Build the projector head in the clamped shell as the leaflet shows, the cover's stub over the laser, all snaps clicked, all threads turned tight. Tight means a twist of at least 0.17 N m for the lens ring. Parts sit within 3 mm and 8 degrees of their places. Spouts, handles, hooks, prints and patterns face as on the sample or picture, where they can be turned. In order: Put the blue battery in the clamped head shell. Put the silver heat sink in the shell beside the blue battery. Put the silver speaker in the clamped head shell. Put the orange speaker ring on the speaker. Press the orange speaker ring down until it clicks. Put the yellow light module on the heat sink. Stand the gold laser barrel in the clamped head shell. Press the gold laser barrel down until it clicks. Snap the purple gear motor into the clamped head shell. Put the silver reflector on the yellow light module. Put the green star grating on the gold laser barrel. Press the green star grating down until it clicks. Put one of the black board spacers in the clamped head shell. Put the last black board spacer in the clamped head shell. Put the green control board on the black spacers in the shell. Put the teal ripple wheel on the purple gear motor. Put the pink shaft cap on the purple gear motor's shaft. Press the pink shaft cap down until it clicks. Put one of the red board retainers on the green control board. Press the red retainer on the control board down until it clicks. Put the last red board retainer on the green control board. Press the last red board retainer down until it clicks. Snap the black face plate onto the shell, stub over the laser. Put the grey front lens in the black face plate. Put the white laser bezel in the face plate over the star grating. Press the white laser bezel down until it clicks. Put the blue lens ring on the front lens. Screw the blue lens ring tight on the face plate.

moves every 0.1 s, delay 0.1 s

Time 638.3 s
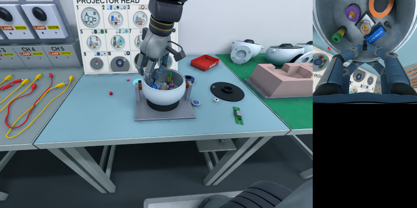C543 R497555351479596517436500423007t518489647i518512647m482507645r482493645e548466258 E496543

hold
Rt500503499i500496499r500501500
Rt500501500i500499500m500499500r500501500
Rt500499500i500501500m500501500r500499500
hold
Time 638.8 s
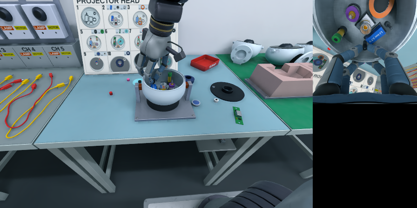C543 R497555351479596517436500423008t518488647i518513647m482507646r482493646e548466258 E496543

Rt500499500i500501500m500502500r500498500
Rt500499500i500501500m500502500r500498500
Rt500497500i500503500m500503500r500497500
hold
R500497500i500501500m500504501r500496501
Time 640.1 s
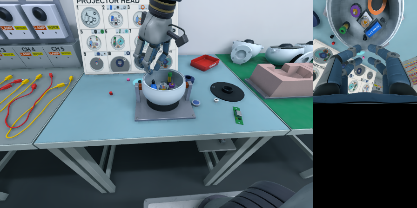C543 R497546351479596517436500423014t518485647i518515646m482515646r482485646e549466255 E496543

hold
hold
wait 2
R501499502500504500500t500497499i500504500m500504500r500497500
R503497505500510500500t500493499i500507500m500507500r500493500
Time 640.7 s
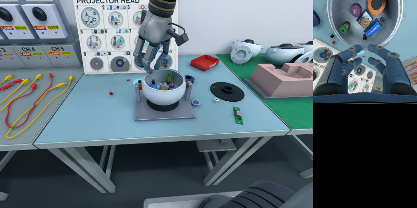C543 R497545352479596518435500424015t518484647i518515646m482515646r482484646e549465255 E496543

R506494509500518500500t500491500i500510500m500510500r500490500
R508493513500525500500t500491500i500510500m500510500r500490500
R512494517500532500500
R515496520500538500500
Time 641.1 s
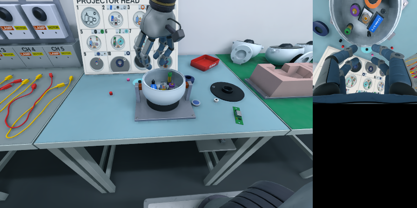C543 R500543356485596523416500446034t518475647i518525646m482525646r482475646e549466256 E496543

R515500520501539500500
R514504518501538500500
R513506514500539500500
R512506511500541500500
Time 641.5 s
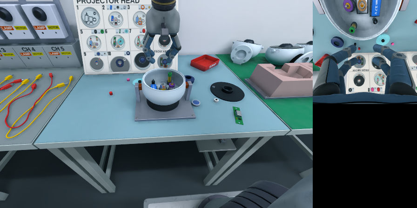C543 R507543364500596527400500501039t518473646i518527646m482528646r482473646e546466261 E496543

R510508510501541499500
R510509510501541499500
R511512510500541500500
R511514510500541500500
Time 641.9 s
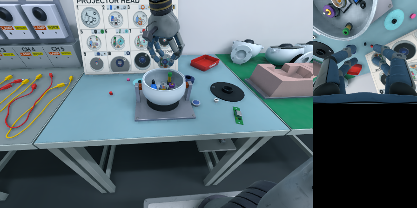C543 R512547369517596522419501559039t518473646i518528646m482528646r482473646e542467269 E496543

R511517510500540500500
R511517510501540499500
R511518510501541499500
R509518510500541500500
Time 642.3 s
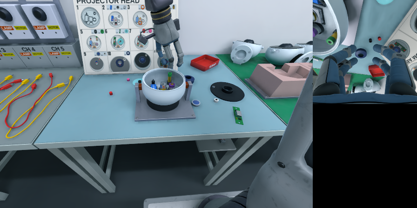C543 R517554373528596509468501595039t518473646i518528646m482528646r482473646e538470281 E496543

R508517510500538500500
R507515509500534500500
R505511507500527500500
R504508505500519500500
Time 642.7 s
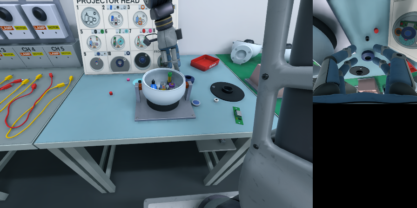C543 R521561376529596493522501598039t518473646i518528646m482528646r482473646e535474293 E496543

R502504502500510500500
R501502500500504500500
R500500500
hold
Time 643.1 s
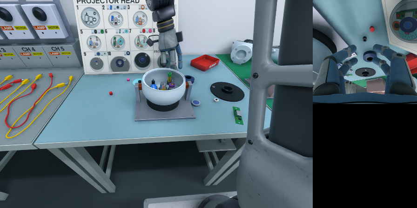C543 R522563377527596489535501594039t518473646i518528646m482528646r482473646e535476297 E496543

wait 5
R500504500t500503500i500497500m500497500r500503500
R500508500t500506500i500494500m500493500r500506500
R499512500t500509500i500490500m500490500r500510500
R499515500t500503499i500495499m500495499r500505499
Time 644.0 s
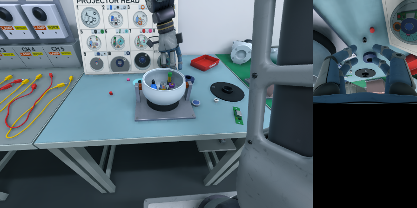C543 R522565377527596489535501594031t518477646i518524646m482524646r482476646e534476298 E496543

R500516500t500514495i500480492m500480492r500521492
R500514500t500501500i500499500m500499500r500501500
R500508500t500501502i500500502m500500502r500500502
R500503500t500503499i500494499m500494499r500506499
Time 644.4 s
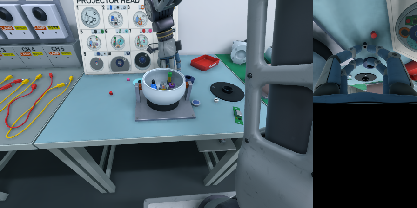C543 R521571377527595489535501594011t518485645i518513644m482512644r482488644e534477300 E496543

R500501500t500507498m500489497r500511497
Rt500509497i500487495m500487495r500513495
Rt500496502i500507503m500508503r500492503
Rt500495503i500508504
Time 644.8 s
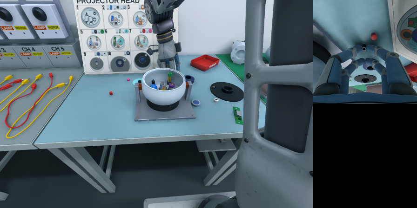C543 R521572377527596489535501594007t518487645i518510644m482507643r482494643e534477300 E496543

Ri500509503
Rt500500501i500501501m500501501r500499501
Rt500505500i500495500m500496501r500504501
Rt500507500
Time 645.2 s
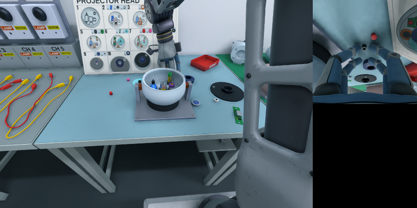C543 R521572377527596489535501594018t518483647i518517647m482515646r482485646e534477300 E496543

Rt500506499i500494499m500495500r500504500
Rm500496499r500504499
Rt500505497i500493497m500494497r500506497
hold
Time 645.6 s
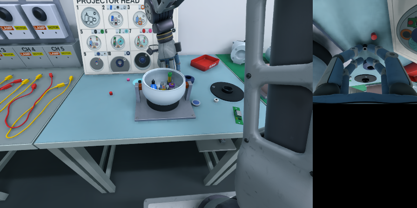C543 R521572377527596489535501594009t518488647i518513647m482510647r482490647e534477300 E496543

Rt500504499i500493498m500497499r500504499
Rt500504499r500502500
R500499500
R500494500
